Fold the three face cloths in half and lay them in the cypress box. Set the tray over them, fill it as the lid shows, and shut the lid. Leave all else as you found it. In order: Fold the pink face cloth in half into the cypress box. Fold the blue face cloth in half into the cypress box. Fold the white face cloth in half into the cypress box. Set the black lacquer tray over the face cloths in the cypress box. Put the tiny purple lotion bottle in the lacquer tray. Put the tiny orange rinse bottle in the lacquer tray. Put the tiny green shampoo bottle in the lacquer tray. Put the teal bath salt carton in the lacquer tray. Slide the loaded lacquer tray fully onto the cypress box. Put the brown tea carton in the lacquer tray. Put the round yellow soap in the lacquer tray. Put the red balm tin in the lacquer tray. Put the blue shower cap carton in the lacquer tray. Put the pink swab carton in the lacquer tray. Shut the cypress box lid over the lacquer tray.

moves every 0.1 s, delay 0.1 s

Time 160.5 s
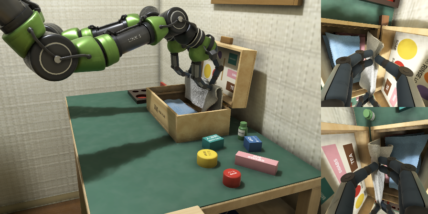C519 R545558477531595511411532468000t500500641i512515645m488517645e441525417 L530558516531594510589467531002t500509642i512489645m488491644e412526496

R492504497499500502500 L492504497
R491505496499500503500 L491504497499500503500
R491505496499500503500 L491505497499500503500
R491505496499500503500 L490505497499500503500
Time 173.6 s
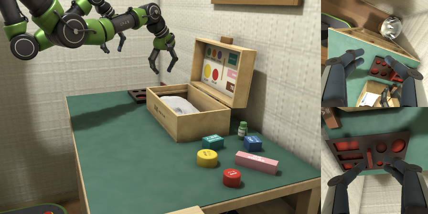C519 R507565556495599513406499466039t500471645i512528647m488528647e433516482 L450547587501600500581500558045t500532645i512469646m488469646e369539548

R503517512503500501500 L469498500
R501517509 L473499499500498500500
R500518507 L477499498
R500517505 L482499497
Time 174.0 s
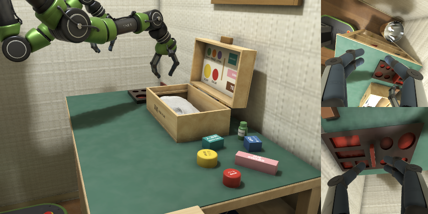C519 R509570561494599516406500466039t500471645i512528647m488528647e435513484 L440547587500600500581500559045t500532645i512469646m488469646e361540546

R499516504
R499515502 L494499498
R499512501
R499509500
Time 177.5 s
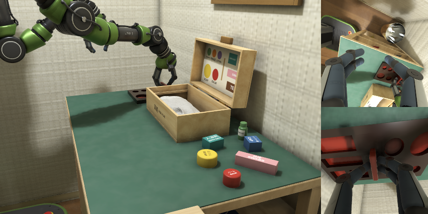C519 R509584564494598517406500466010t500486646i512513647m488513647e437509488 L436547587501600500580500560045t500532645i512469646m488469646e358540544

Rt500502500i500499500m500499500
R499500499t500514494i500491496m500491496
Rt500526486i500482491m500482491
Rt500533479i500476487m500476487
Rt500531480i500476487m500476487
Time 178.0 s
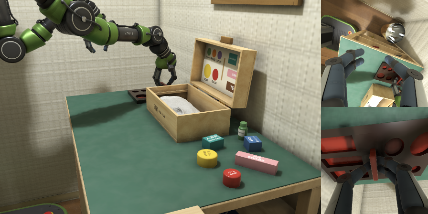C519 R509585564494598517406500466006t500488645i512511646m488511646e437509488 L436547587501600500580500560045t500532645i512469646m488469646e358540544

Rt500530481m500475487
hold
hold
R500498499500500499500
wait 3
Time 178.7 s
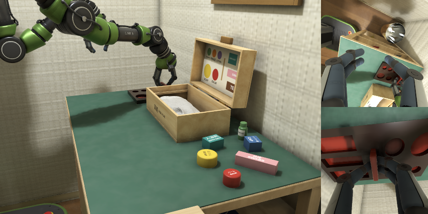C519 R509585564494598516406500466005t500489645i512511646m488511646e438509488 L436547587501600500580500560045t500532645i512469646m488469646e358540544

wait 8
R499498498
hold
hold
hold
R499496498
R499493498
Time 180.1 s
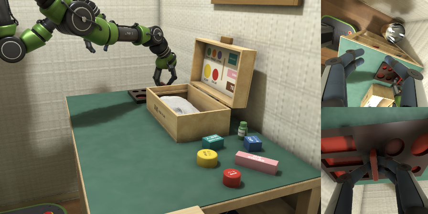C519 R509585564494598516406500466005t500489645i512511646m488511646e437509488 L436547587501600500580500560045t500532645i512469646m488469646e358540544

R498490498
R498488498
R497486498
R497484498t500529483i500475487
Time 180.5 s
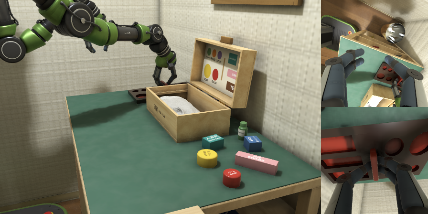C519 R509583563494598516406500466005t500489644i512511646m488511646e437510487 L436547587501600500580500560045t500532645i512469646m488469646e358540544

R496482497
R495481497
R494482497
R492482496
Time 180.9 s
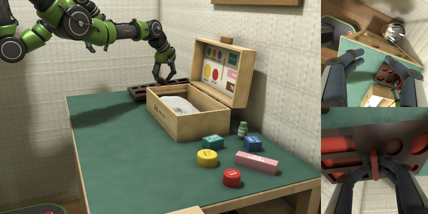C519 R508578563495598516406500466005t500489644i512511646m488511646e435512485 L436547587501600500580500560045t500532645i512469646m488469646e358540544

R491482496
R490482496
R489484495
R488485495
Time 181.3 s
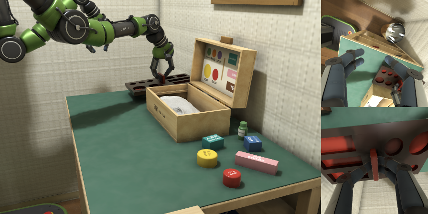C519 R506573562495598516406500466005t500489644i512511646m488511646e433515484 L436547587501600500580500560045t500532645i512469646m488469646e358540544

R488485494
R487486494
R487488494
R488489495
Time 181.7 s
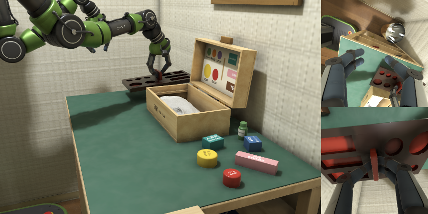C519 R502569561495599516406500466005t500489644i512511646m488511646e430518482 L436547587501600500580500560045t500532645i512469646m488469646e358540544

R489492496
R492493497i500474486m500474486
R494495497
hold
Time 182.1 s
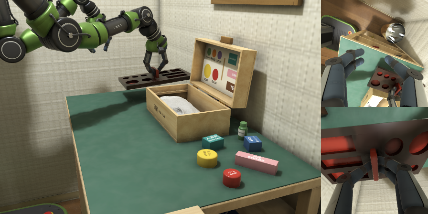C519 R499566560495598516406500466005t500489644i512511646m488511646e428520480 L436547587501600500580500560045t500532645i512469646m488469646e358540544

hold
R499498499
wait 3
R497496497
R495495494500501501500
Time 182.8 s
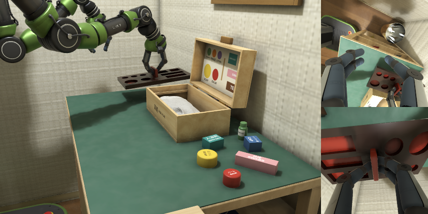C519 R498566560494599516406500466005t500489644i512511646m488511646e427520480 L436547587501600500580500560045t500532645i512469646m488469646e358540544

R492493491500503501500
R491492489500504502500
R490490488500504502500
R489490486500505502500t500528484
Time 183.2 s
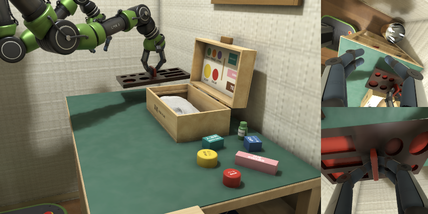C519 R497565558494598516405499468005t500489644i512511646m488511646e426522479 L436547587501600500580500560045t500532645i512469646m488469646e358540544

R488490485500505502500
R488489484500506502500
R488489483499506503500
R488490482499507503500
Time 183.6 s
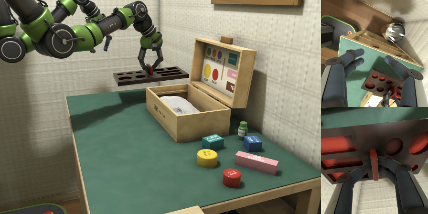C519 R493562554493598517404497473005t500489644i512511646m488511646e424524476 L436547587501600500580500560045t500532645i512469646m488469646e358540544

R489491482500508503500
R490493481500508503500
R491494481500510502500
R492494480500511501500
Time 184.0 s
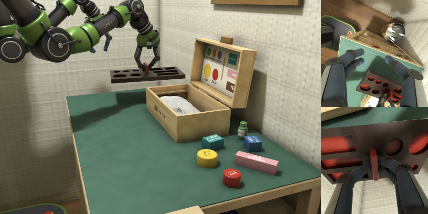C519 R490559549491598517402494481005t500489644i512511646m488511646e422526473 L436547587501600500580500560045t500532645i512469646m488469646e358540544

R492495480500513500500
R492496479500514500500
R493496479500514500500
R493497478500515500500
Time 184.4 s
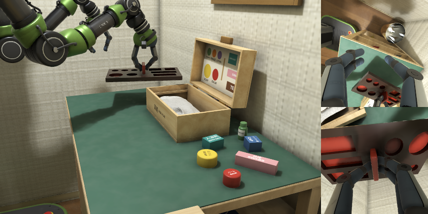C519 R487558542493598519400494496005t500489644i512511646m488511646e418529469 L436547587501600500580500560045t500532645i512469646m488469646e358540544

R494496477500515500500
R495497477499516500500
R496496477500516500500
R497497476499516500500
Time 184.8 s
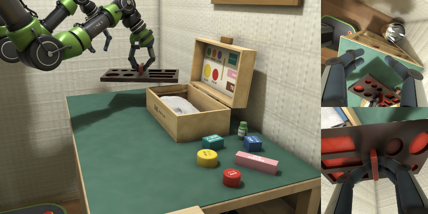C519 R486557536496598520401494510005t500489644i512511646m488511646e416531467 L436547587501600500580500560045t500532645i512469646m488469646e358540544

R499497476500516500500
R501498477500516500500m500473485
R503498477500517500500
R504499477500517500500
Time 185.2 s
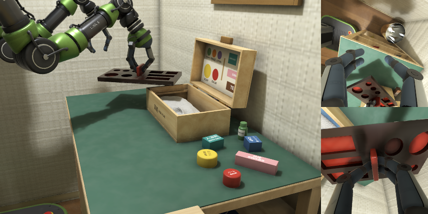C519 R486557529499598520404494527005t500489644i512511646m488511646e414533464 L436547587501600500580500560045t500532645i512469646m488469646e358540544

R506498477500517500500
R506499477500517500500
R507499477500517500500
R508499477500517500500
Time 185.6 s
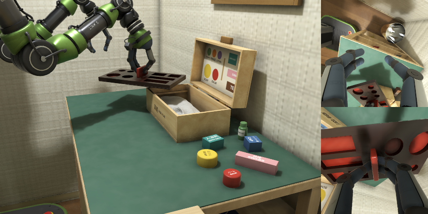C519 R488557523503598520410494543005t500489644i512511646m488511646e414533462 L436547587501600500580500560045t500532645i512469646m488469646e358540544

R509498477500517500500
R509498477500517500500
R509498477499517500500t500527485i500474485
R510499477499517500500
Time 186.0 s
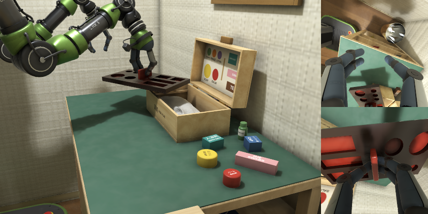C519 R490557516506598519420493559005t500489644i512511646m488511646e414534461 L436547587501600500580500560045t500532645i512469646m488469646e358540544

R510499477500517500500
R511499477500517500500
R510499477500516500500
R511498477500516500500
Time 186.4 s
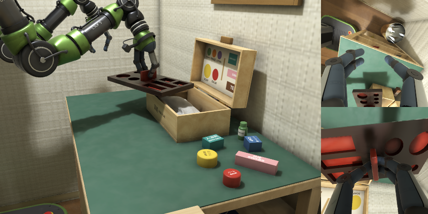C519 R494557509509598518432493573005t500489645i512511646m488511646e416533460 L436547587501600500580500560045t500532645i512469646m488469646e358540544

R512499477500514500500
R514499478500513500500
R517499478500511500500
R520499479500510500500
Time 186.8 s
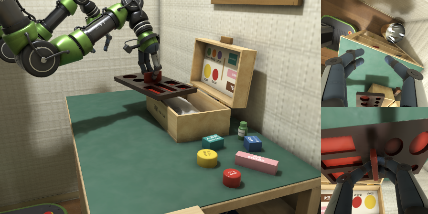C519 R498557501512598516445493583005t500489645i512511646m488511646e418533459 L436547587501600500580500560045t500532645i512469646m488469646e358540544

R523499481500509500500
R525499482500509500500
R526499484500509500500
R526499485500508500500
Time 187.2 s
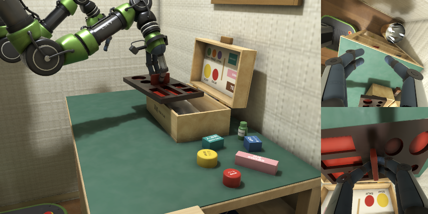C519 R506557495513598514454493588005t500489645i512511646m488511646e423531459 L436547587501600500580500560045t500532645i512469646m488469646e358540544

R525499487500508499500
R523500489500507499500
R522500491500506499500
R520500493500505500500
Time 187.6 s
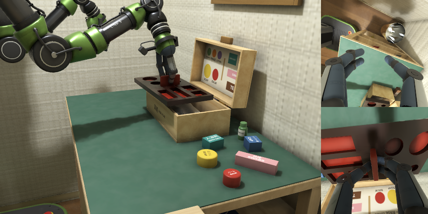C519 R513558492514598513461493592005t500489645i512511646m488511646e427529459 L436547587501600500580500560045t500532645i512469646m488469646e358540544

R518500495
R516501495500503500500
R515502496
R514502497
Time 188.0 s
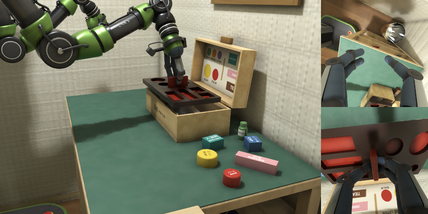C519 R519558490515598513465493593005t500489645i512511646m488511646e431527460 L436547587501600500580500560045t500532645i512469646m488469646e358540544

R513502498500501499500
R511501499
R507500499500501500500
hold
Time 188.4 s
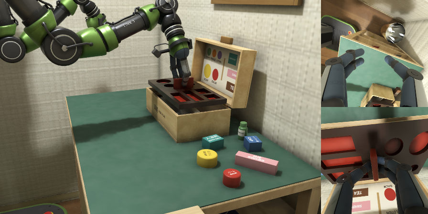C519 R523559489515598512466493594005t500489645i512511646m488511646e434525460 L436547587501600500580500560045t500532645i512469646m488469646e358540544

hold
Rt500527486m500473484
hold
hold
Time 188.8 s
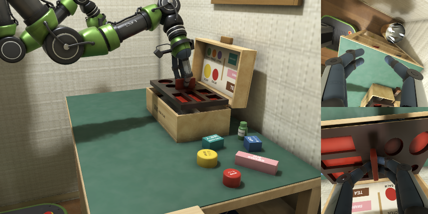C519 R524560489515598512466493594005t500488645i512511646m488511646e435525461 L436547587501600500580500560045t500532645i512469646m488469646e358540544

hold
hold
R499499501
hold
hold
